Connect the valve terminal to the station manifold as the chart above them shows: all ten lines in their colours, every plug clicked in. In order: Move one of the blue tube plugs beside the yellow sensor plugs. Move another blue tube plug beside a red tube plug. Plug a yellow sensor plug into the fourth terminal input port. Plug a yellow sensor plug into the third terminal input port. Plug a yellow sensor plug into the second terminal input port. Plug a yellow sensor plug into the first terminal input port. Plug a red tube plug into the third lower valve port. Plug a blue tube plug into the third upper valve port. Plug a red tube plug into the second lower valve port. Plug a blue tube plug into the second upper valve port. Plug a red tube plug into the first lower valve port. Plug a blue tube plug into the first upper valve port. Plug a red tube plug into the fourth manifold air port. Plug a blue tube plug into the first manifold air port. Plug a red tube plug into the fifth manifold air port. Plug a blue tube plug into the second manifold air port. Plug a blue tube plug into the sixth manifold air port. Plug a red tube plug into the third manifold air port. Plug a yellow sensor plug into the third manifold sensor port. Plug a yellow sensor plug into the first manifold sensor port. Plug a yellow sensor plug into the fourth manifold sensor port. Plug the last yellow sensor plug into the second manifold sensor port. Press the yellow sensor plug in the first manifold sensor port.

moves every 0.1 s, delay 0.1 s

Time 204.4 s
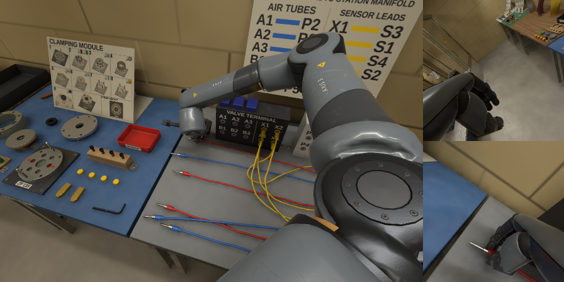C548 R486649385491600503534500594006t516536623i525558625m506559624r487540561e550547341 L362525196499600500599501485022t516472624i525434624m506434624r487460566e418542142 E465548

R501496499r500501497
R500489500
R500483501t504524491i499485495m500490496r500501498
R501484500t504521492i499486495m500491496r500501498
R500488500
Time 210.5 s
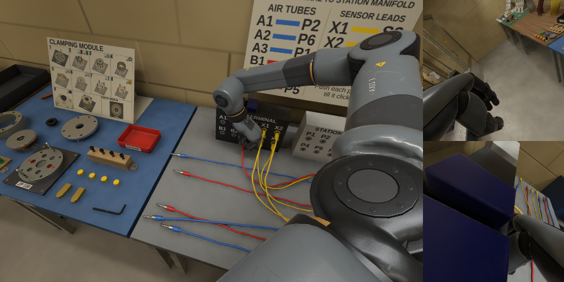C548 R530638370487598512588517456010t515534623i525560625m506562624r487541561e573543332 L362526196499600500599500485022t516472624i525434624m506434624r487460566e418542142 E465548

R499502498503493499500t502493500i501507499m500505500r500499506
R499503496503491499500i500502499r500499504
R499503496502492499500t500499500m500502500
R500501497502495500500
hold
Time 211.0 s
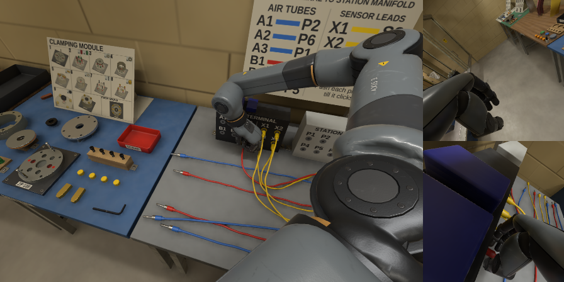C548 R529639369486598515593518468021t517528624i525566624m506567624r487540567e574543332 L362526196499600500599500485022t516472624i525434624m506434624r487460566e418542142 E465548

R500500500500500500500
Rm500499500
hold
Rt500503500i500499500m500498500
Rt500505500i500496500m500495500
hold
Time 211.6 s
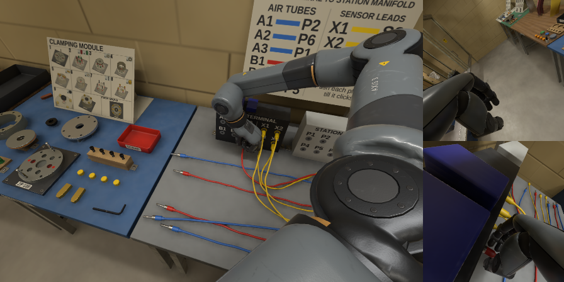C548 R529639369486598515593518468019t517529624i525565624m506565624r487540567e574543332 L362526196499600500599500485022t516472624i525434624m506434624r487460566e418542142 E465548

Rt500505500i500496500m500495500
Rt500504500i500496500m500495500
Rt500499500i500496500m500495500
Ri500501500m500495500
Rt500506498i500498499m500498499
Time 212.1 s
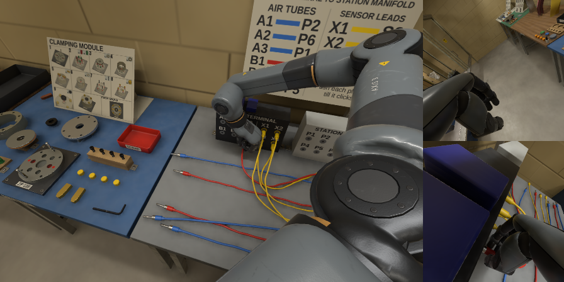C548 R529639369486598515593518468010t517532624i525560625m506558625r487540567e574543332 L362526196499600500599500485022t516472624i525434624m506434624r487460566e418542142 E465548

Rt501516495i500495498m500496497r500500498
Rt502524492i499490497m500492495r500500497
Rt503523492i499490497
Rr500500497
Rm500490495r500500497
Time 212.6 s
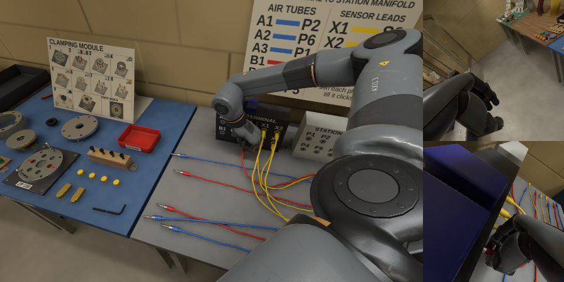C548 R529639369486598515593518468007t516535623i525560624m506558624r487540564e574543332 L362526196499600500599500485022t516472624i525434624m506434624r487460566e418542142 E465548

R501501500
Rt503522492r500500497
hold
hold
R501500502r500501498
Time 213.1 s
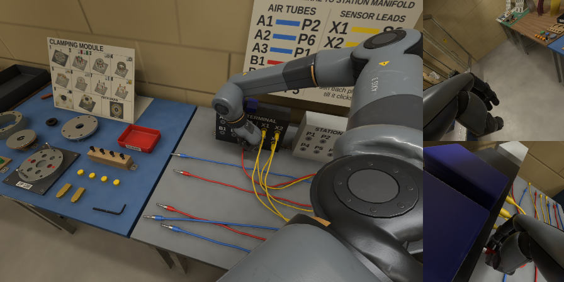C548 R529640369486598515593518468006t516535623i525560624m506558624r487540560e574543332 L362526196499600500599500485022t516472624i525434624m506434624r487460566e418542142 E465548

R502500505
R503500509
R504500512i499489496r500501498
R504500514
R504501514
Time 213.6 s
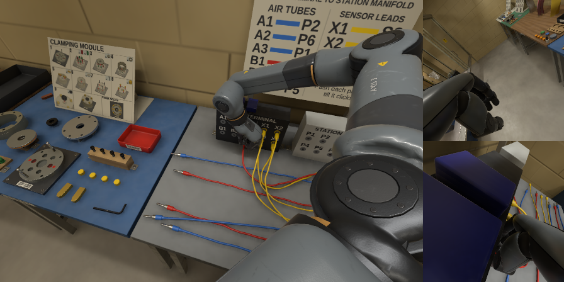C548 R530639372486598514593518468006t515535623i525560624m506558624r487542557e574543333 L363526196500600500599500485022t516472624i525434624m506434624r487460566e419542142 E465548

R505501515
R505501515
R504501512
hold
R502501505
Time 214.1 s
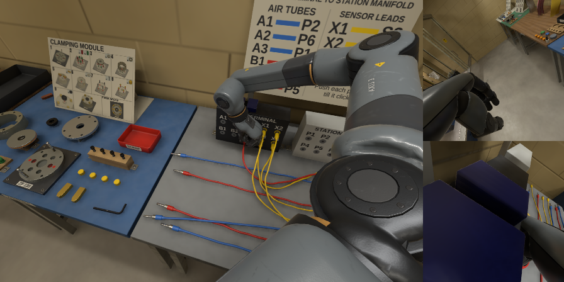C548 R531639375486598514593518468006t515535623i525560624m506558624r487542557e573544333 L363526196500600500599500485022t516472624i525434624m506434624r487460566e419542142 E465548

R501501502
R501501499
R500501497
R500501497
hold
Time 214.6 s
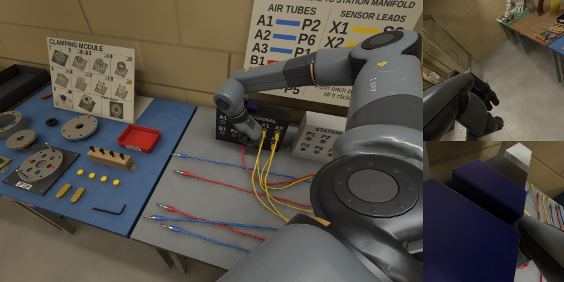C548 R530639373486598515593518468006t516535623i525559624m506558624r487542556e574543332 L362526196499600499599500485022t516472624i525434624m506434624r487460566e418542141 E465548

hold
Rt503520493i499491497m500491496r500501501
Rt502509496i500497498m500498498r500499504
Rt501497500i500504500m500506500r500499505
Rt501493500i501506500m500508500r500497507
Rt500492501i501507501m500508501r500499507
Rt500493501
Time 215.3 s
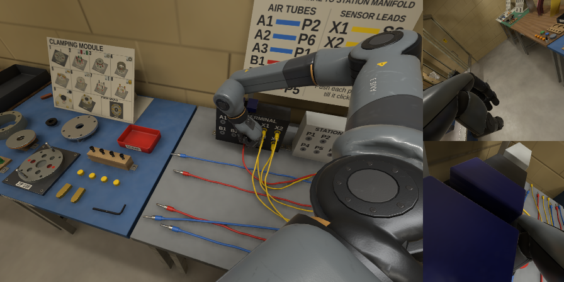C548 R530640373486598515593518468016t517531623i525564624m506564624r487540563e574543332 L362526196499600500599500485022t516472624i525434624m506434624r487460566e418542142 E465548

Rt500497500m500501500
Rt500500499
R501499499t500501500
R501497498t500501500
R500493495
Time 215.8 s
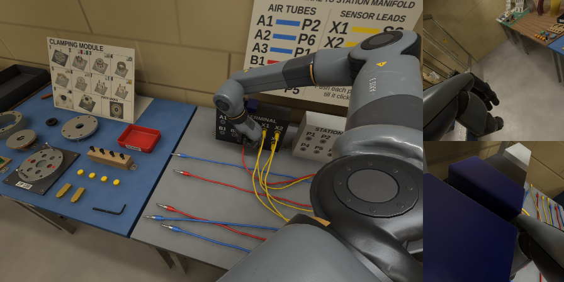C548 R530639373486598515593518468023t517527624i525567625m506566624r487540567e574543332 L362526196499600499599500485022t516472624i525434624m506434624r487460566e418542141 E465548

R499488491500499500500
R498485488500496500500
R495485486501491499500
R490487485501487499500i500499500e502491497
R485490486501485499500e499493499
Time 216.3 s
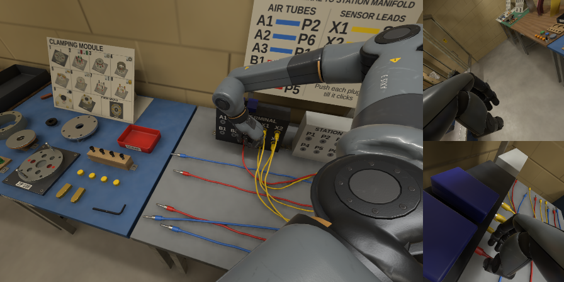C548 R529633367486598514596517477022t517527624i525567625m506566624r487540567e576539330 L362526196499600499599501485022t516472624i525434624m506434624r487460566e418542142 E465548

R482493488500483498500e495495502
R480494490501482498500
R478496492501482498500
R478498494501482498500
R478498496501482498500
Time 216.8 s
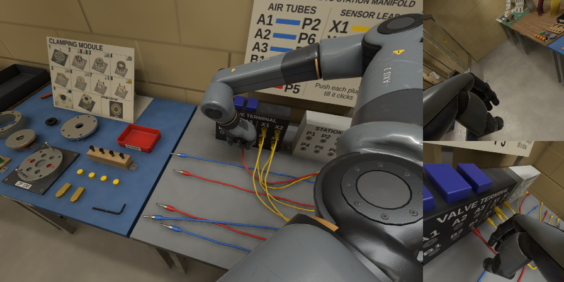C548 R518629361485598511599514509022t517527624i525566625m506566624r487540567e573537332 L362525196499600499599500485022t516472624i525434624m506434624r487460566e418542142 E465548

R477498496501482498500
R477499497501482498500
R476500497501482498500
R476501498501482498500
R477501499501483498500
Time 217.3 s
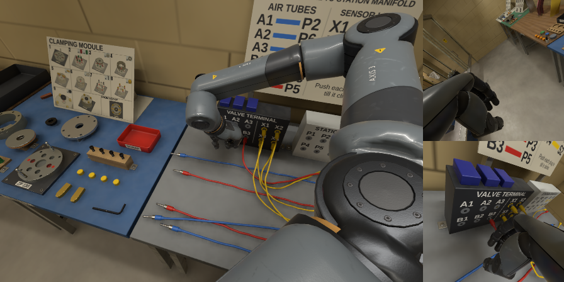C548 R506629359485599508590510542022t517527624i525566625m506566624r487540567e566538335 L362525196499600499599500485022t516472624i525434624m506434624r487460566e418542142 E465548

R477502499501483498500
R477502500501482498500
R477503500501482499500
R477503500501482499500
R477504500501482498500
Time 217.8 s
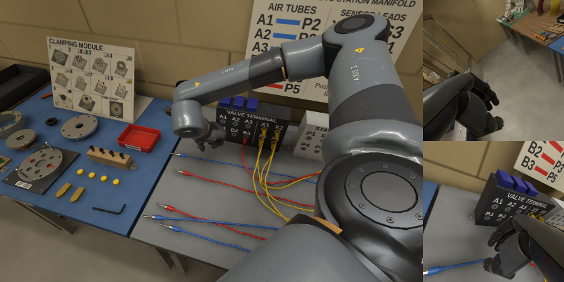C548 R494630359486599504572507570022t517527624i525566625m506566624r487540567e559539338 L362525196499600500599500485022t516472624i525434624m506434624r487460566e418542142 E465548

R477505501501482498500
R477506501501482498500
R478507501501482499500e486501503
R479509502501482499500
R480510502502482499500
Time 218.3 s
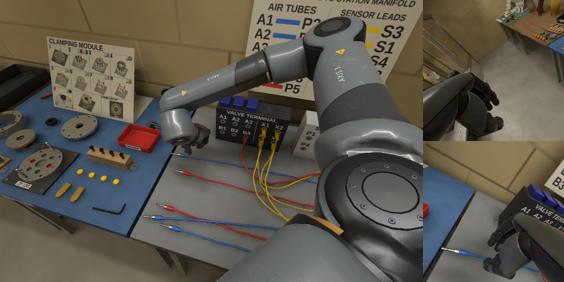C548 R481634360489599502544503590022t517527624i525566625m506566624r487540567e552541340 L362526196499600499599500485022t516472624i525434624m506434624r487460566e418542142 E465548

R482512501501483498500
R486514501501484498500
R490513501501486499500
R494510501501490500500
R497506501500495500500
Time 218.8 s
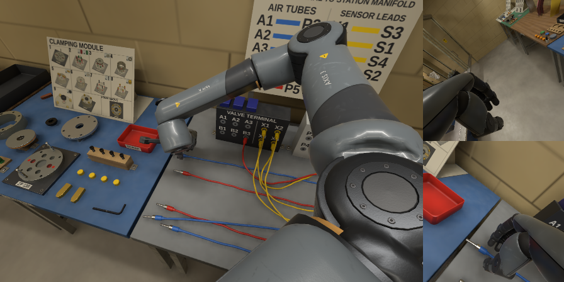C548 R474640360491600501518501598022t517527624i525566625m506566624r487540567e548543341 L362526196499600500599500485022t516472624i525434624m506434624r487460566e418542142 E465548

R499502500500498500500
hold
hold
hold
hold
R501501502500502500500
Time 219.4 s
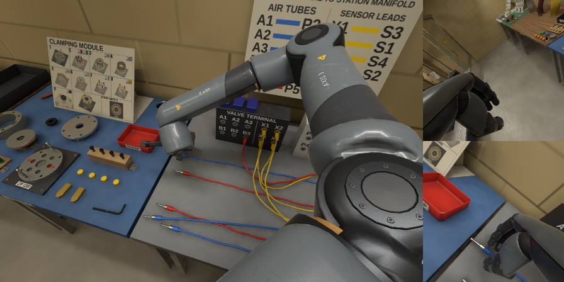C548 R473641360491600501513501599022t517527624i525566625m506566624r487540567e548544341 L362526196499600500599500485022t516472624i525434624m506434624r487460566e418542142 E465548

R501503505500504500500
R500506508500505500500
R500508510500507500500
R500510509500506500500
R500511506500504500500
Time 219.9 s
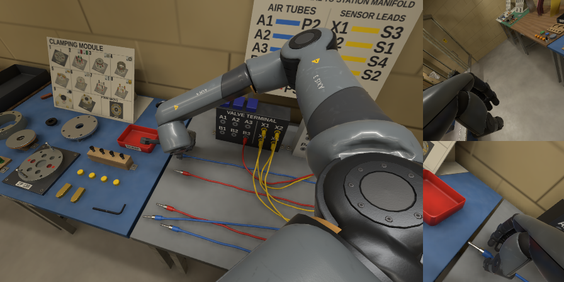C548 R473645365491600501523501597022t517527624i525566625m506566624r487540567e545546341 L362526196499600500599500485022t516472624i525434624m506434624r487460566e418542142 E465548

R500511503
R500510500
R500508500
R500506500
hold
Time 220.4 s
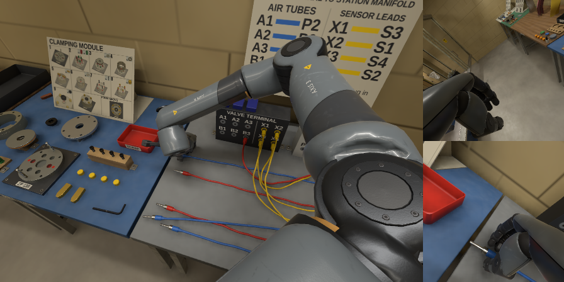C548 R473649366491600502525501597022t517527624i525566625m506565624r487540567e543549342 L362526196499600500599501485022t516472624i525434624m506434624r487460566e418542142 E465548

Rm500501501
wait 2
Rt500505500i499494500m500496501
R500505499
Ri499494500
Rt500505500i499494500m500496501
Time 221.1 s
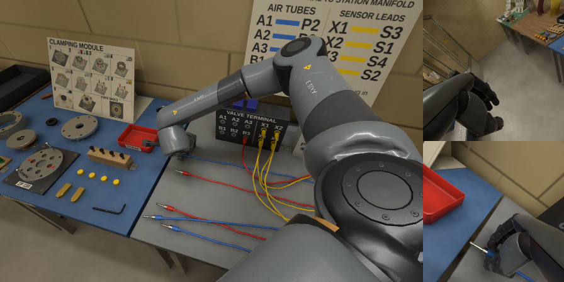C548 R473649366491600502525500597016t517530624i525562625m506564624r487540567e543549342 L362526196499600500599501485022t516472624i525434624m506434624r487460566e418542142 E465548

Rt500505500i499494500m500495500
hold
R501506498t500500499i500499499m500495500
R501506498t501508498i499493498m500498499
Rt502520493i499488496m500493497r500500497
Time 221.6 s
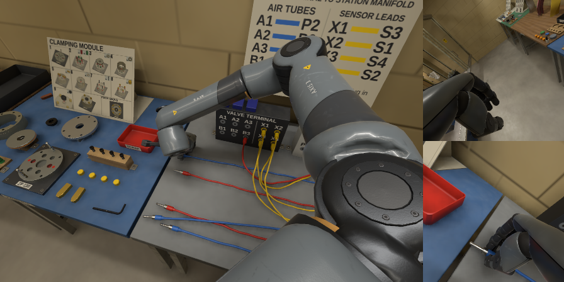C548 R473649366491600502525500597010t516532624i524558625m506559624r487540567e543549342 L362526196499600500599501485022t516472624i525434624m506434624r487460566e418542142 E465548

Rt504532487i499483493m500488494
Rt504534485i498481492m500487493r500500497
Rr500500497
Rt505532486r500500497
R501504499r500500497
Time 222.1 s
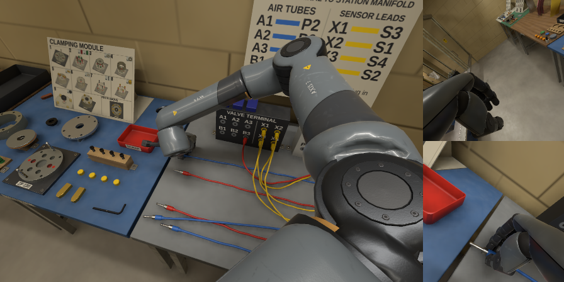C548 R472649366491600502525500597006t516535623i524557625m506558624r487540563e543549342 L362526196499600500599501485022t516472624i525434624m506434624r487460566e418542142 E465548

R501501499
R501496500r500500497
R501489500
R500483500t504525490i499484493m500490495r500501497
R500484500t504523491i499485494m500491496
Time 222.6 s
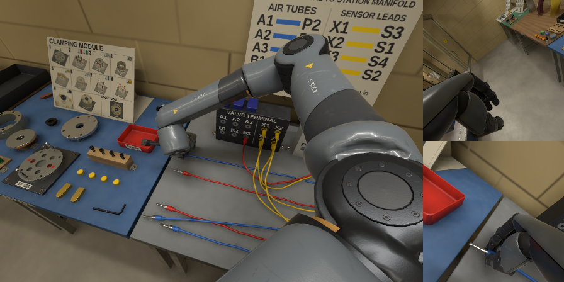C548 R473646365491600501524501597006t516535623i524557625m506558624r487540558e545547341 L362526196499600499599500485022t516472624i525434624m506434624r487460566e418542141 E465548

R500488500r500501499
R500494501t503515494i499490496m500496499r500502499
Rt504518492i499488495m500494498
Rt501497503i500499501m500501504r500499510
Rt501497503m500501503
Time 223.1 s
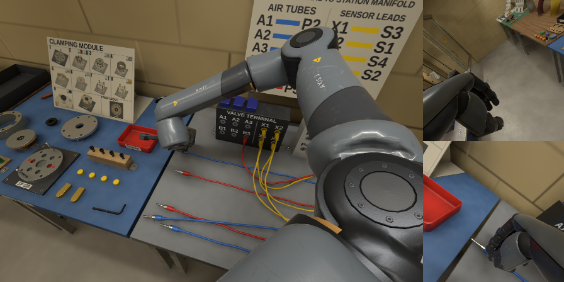C548 R473642365491600502524501597000t516545621i524552624m506552622r486543557e546545341 L362526196499600499599500485022t516472624i525434624m506434624r487460566e418542142 E465548

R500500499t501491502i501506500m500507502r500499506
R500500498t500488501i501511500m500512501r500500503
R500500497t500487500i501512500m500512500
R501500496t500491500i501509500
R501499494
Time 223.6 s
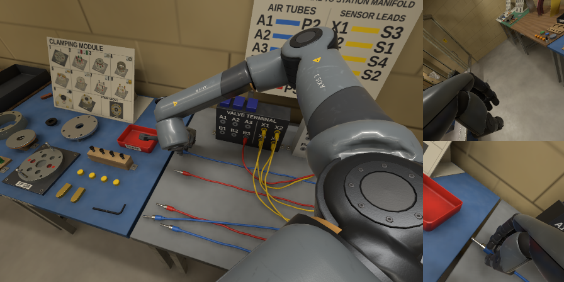C548 R473642364491600502524501597016t517530624i525563625m506564625r487541567e546545341 L362526196499600500599500485022t516472624i525434624m506434624r487460566e418542142 E465548

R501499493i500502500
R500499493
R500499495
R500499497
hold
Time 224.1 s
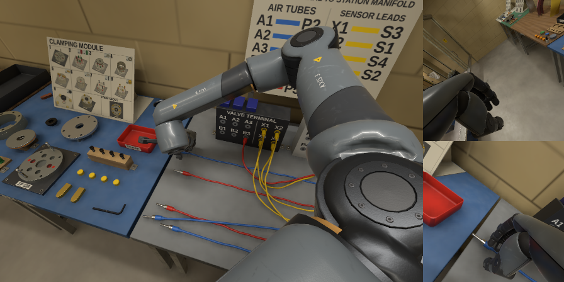C548 R473641361491600502524501597021t517528624i525566625m506566624r487541567e546545341 L362526196499600500599500485022t516472624i525434624m506434624r487460566e418542142 E465548

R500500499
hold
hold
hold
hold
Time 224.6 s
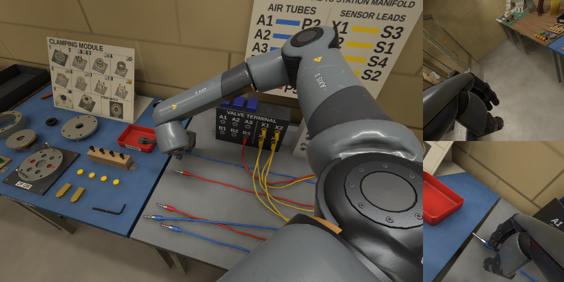C548 R473641361491600502524501597021t517528624i525566625m506566624r487541567e546545341 L362526196499600500599500485022t516472624i525434624m506434624r487460566e418542142 E465548

hold
R501501503500501500500
R501502506500502500500
R501504510500504500500
R501505513500505500500
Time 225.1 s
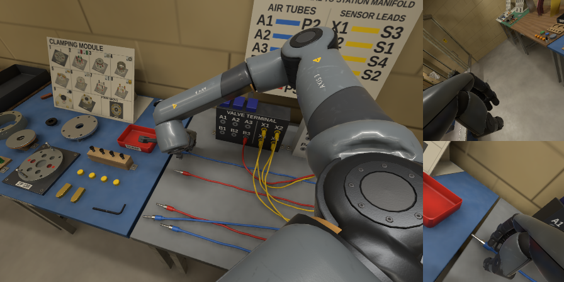C548 R473642364492600502527501596021t517528624i525566625m506566624r487541567e545546341 L362526196499600500599500485022t516472624i525434624m506434624r487460566e418542142 E465548

R501506514500506500500
R501506514500505500500
R501507510500504500500
R501509506
R501511503
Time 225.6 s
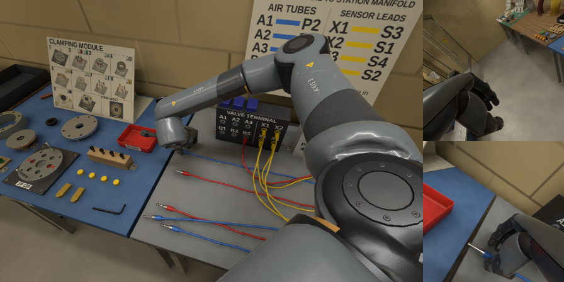C548 R474646369492600502535501594021t517528624i525566625m506566624r487541567e543548341 L362526196499600500599500485022t516472624i525434624m506434624r487460566e418542142 E465548

R501511501
R500508500
R500505500
Rm500501501
hold
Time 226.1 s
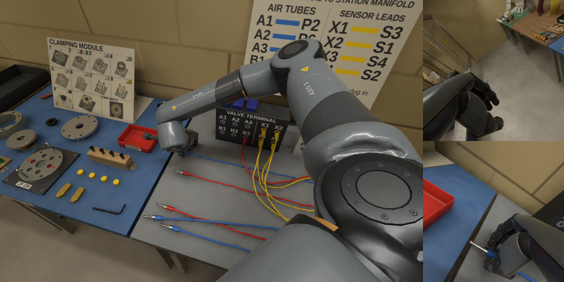C548 R474649370492600503535500594021t517528623i525566625m506565624r487541567e542550342 L362526196499600500599501485022t516472624i525434624m506434624r487460566e418542142 E465548

R500504500500500500500m500501501
hold
Rt500503500i500497500m500499501
Rt500505500i499494500m500496501
R500505499
Rt500505500i499494500m500496501
Rt500505500i499494500m500496500
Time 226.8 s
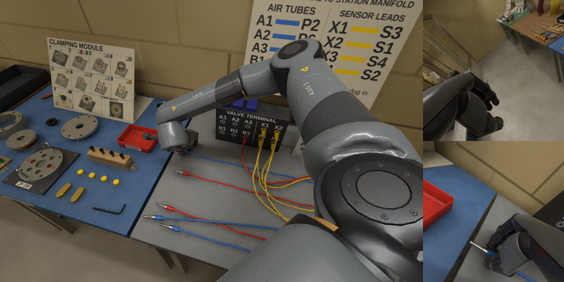C548 R474649370492600503535500594013t517531624i525560625m506562624r487541567e542550342 L362526196499600500599501485022t516472624i525434624m506434624r487460566e418542142 E465548

Rt500505500i499494500m500495500
Rt500500499i500499499m500495500
R500506498t501506498i499494498m500498499
Rt502519494i499488496m500494497r500500498
Rt504530488i499483494m500489495r500500497
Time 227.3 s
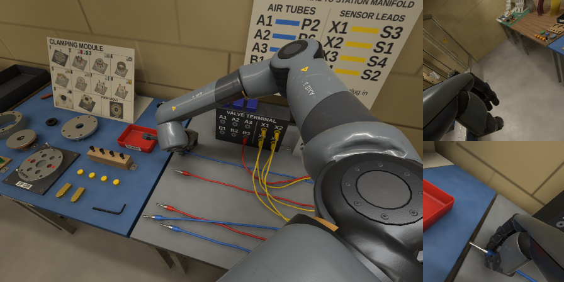C548 R474649370492600503535500594008t516533623i524558625m506559624r487541567e542550342 L362526196499600500599501485022t516472624i525434624m506434624r487460566e418542142 E465548

Rt505533486i498481492m500487494
Rr500500497
Ri498480491r500500497
hold
R500504499r500500497
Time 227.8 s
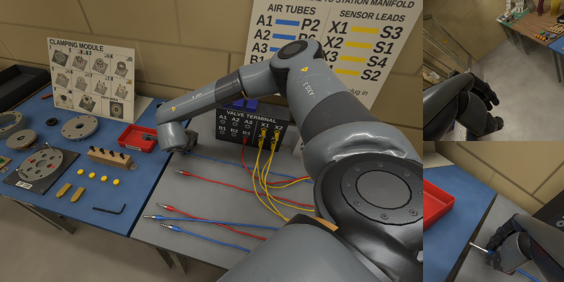C548 R474649370491600503535500594006t516535623i524558625m506559624r487541562e542550342 L362526196499600500599501485022t516472624i525434624m506434624r487460566e418542142 E465548

R500501500
R500496500
R501489500r500501497
R501483500t505529487i498482493
R500484500t504523491i499485495m500490496
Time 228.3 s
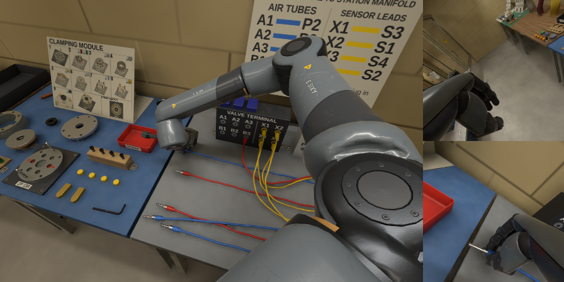C548 R474645369492600503535500594006t515535623i524557625m506559624r487541558e544548341 L362526196499600499599500485022t516472624i525434624m506434624r487460566e418542141 E465548

R500489500r500501499
R500494501
Rt504524491i499484494m500489495r500501499
hold
hold
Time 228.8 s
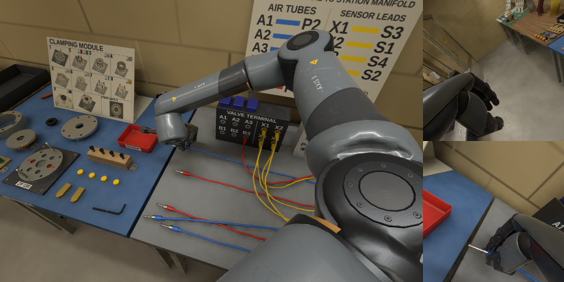C548 R474642370492600503535500594006t515535623i524557626m506559624r486543556e545546341 L362526196499600499599500485022t516472624i525434624m506434624r487460566e418542142 E465548

R499498495500503500500
R499495489500506500500
R500491482499510500500
R501487476499514500500e493494500
R504485471499517500500t505526490i499484494m500488495
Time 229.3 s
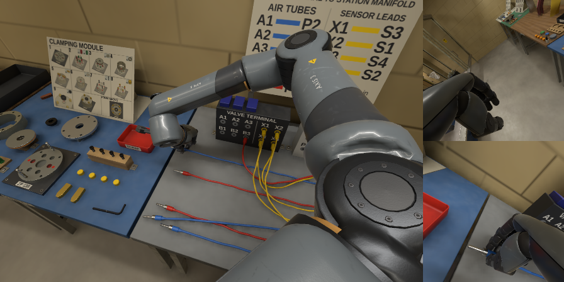C548 R474638363492600503548501588006t514535624i524557626m506559625r486543556e542545341 L362525196499600499599500485022t516472624i525434624m506434624r487460566e418542142 E465548

R507485471500518500500t506529488i499482493m500487494
R510485471499518500500t506532486i498481492m500485493
R513485471499518500500t506534485i498480491m500484492
R515484473499519499500
R518485475499519499500
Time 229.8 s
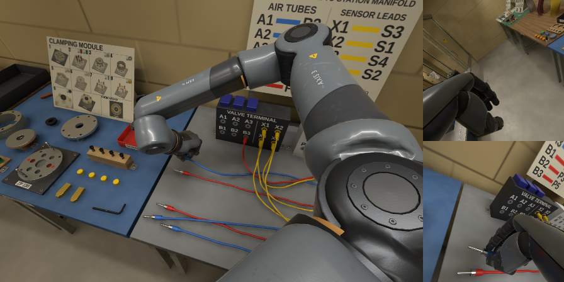C548 R480629348493600505574502567005t514535624i524556626m506559625r486543556e542543341 L362525196499600499599500485022t516472624i525434624m506434624r487460566e418542142 E465548

R520486476499518499500
R523487478499518499500
R527489481499519500500
R529490485500519500500
R531493490499518499500
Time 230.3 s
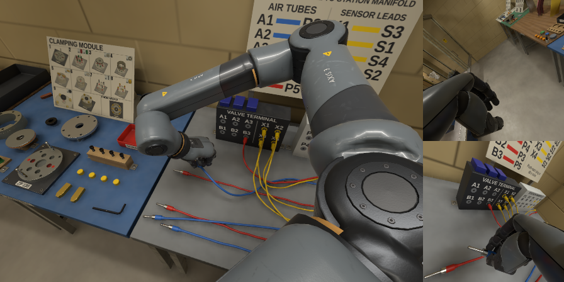C548 R493622337495600507593502538005t513535624i524556626m506559625r486543556e549542340 L362525196500600500599500485022t516472624i525434624m506434624r487460566e418542142 E465548

R533495495499518499500
R533497502499518500500
R533499507499518500500t507531487i498481492m500485493
R532501512499518499500t506528489i499483493m500486494
R530504517500518499500t506525491i499485494m500488495
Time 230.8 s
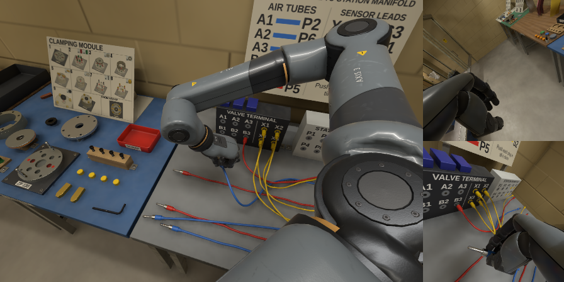C548 R510621338498600506600501505005t514535624i524556626m506559625r486543556e564540336 L362525196499600500599500485022t516472624i525434624m506434624r487460566e418542142 E465548

R526505521500518499500i499484494m500488494
R524506524500518499500t506526490
R521506525500517500500t506529488i499482493m500486493
R518506523500516500500t506532486i498481492m500485492
R513504518500512500500t507535484i498479491m500483492
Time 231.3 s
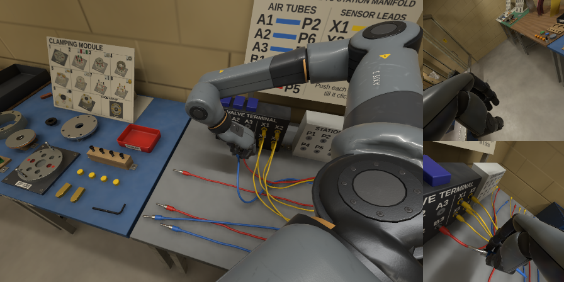C548 R522624350501600506596500473005t514535624i524556626m506558625r486543556e572540333 L362525196499600500599500485022t516472624i525434624m506434624r487460566e418542142 E465548

R509502512500507500500
R504501505500503500500
Rt507532486i498481492m500485492
Rt506527490i499484494m500488494
hold
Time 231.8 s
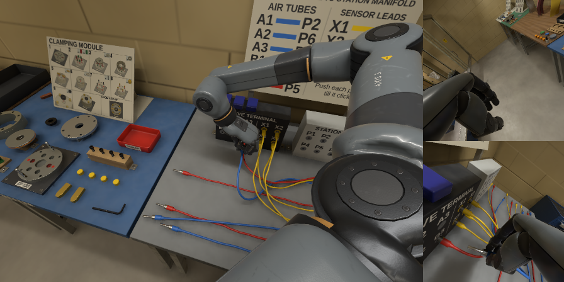C548 R525624353502600506594500466005t514535624i524556626m506558625r486543556e572540332 L362525196499600500599500485022t516472624i525434624m506434624r487460566e418542142 E465548

hold
hold
R501500504500502500500e497496501
R502499508501503500500e497497501
R504498513501505500500
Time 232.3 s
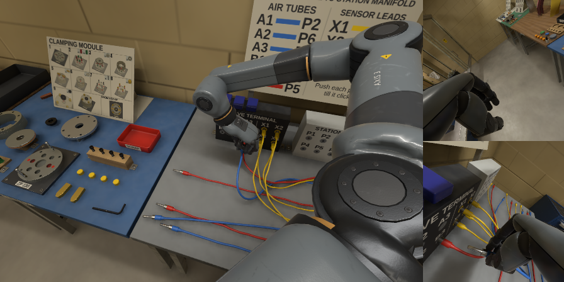C548 R525624355502600506593501464006t514534624i524556626m506558625r486543556e572540333 L362525196499600500599500485022t516472624i525434624m506434624r487460566e418542142 E465548

R506499517501507500500
R507498521501508500500
R507498522502507499500t506530488i498481493m500486493
R505498519502505499500t506533486i498480492m500484492
R504499514501503500500t507536483i498478490m500483491
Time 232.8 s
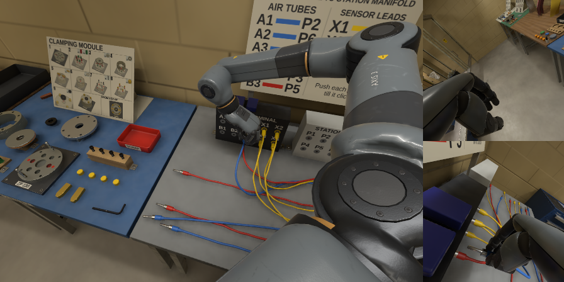C548 R528624365504600508588501453005t514534624i524555626m506558625r486543556e570540333 L362525196499600500599501485022t516472624i525434624m506434624r487460566e418542142 E465548

R503499509
R502500506500501500500t506530488i499482493m500486493
R501500504t506527490i499484494m500487494
R501500502
hold
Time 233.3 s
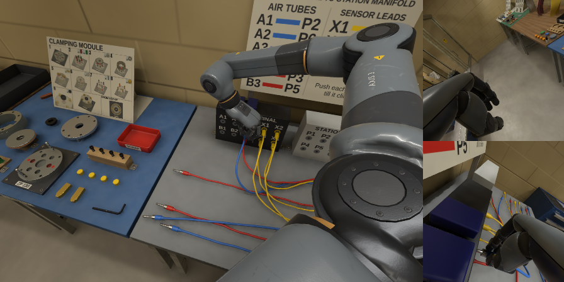C548 R529623368504600508587501451005t514534624i524555626m506558625r486543556e570541334 L362525196499600500599500485022t516472624i525434624m506434624r487460566e418542142 E465548

R500500501i499483493
hold
hold
R501500503
R502500506t505520493i499490496m500492496r500499502
